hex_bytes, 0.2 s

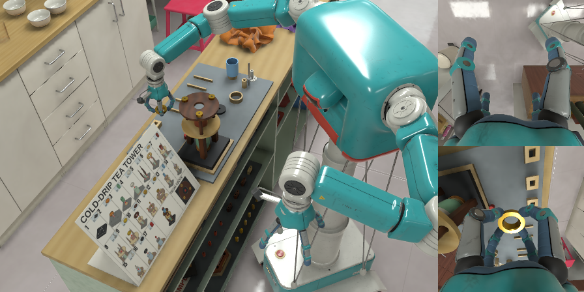R -273 1151 1269, 0 100 0, -17 0 99, 38, tips 0 -25 123, 26 0 122, 0 27 123, -26 0 123. L 123 905 561, 0 100 0, -34 0 94, 126, tips 0 73 123, 73 0 123, 0 -73 123, -73 0 123. Base. Camera 2118, -4 73 68, 100 5 0

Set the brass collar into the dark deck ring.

7CC7DC5B97F47ED763D05800800800800800800800800800800800800800800800800800800000800800800800800800800800800800800800800800800
